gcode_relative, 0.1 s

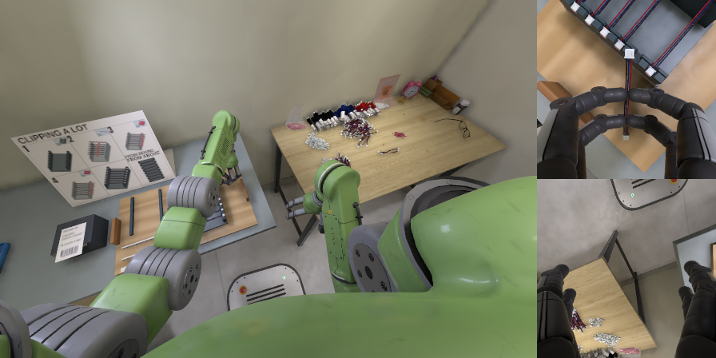R 284 -219 122, 10 -2 -99, 29 96 1, 126, tips 18 -79 144, 18 79 144, -18 79 144, -18 -78 144. L 535 55 44, -34 22 -91, 68 73 -8, 0, tips 18 8 130, 18 -7 130, -18 -8 130, -18 8 131. Base. Camera 100 -19 706, 51 -13 -85, -25 -97 0

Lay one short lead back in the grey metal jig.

T2 G91 G1 X-0.1 Y0.1 Z4.1 A-0.5 B-1.2 C-0.4 S0.0
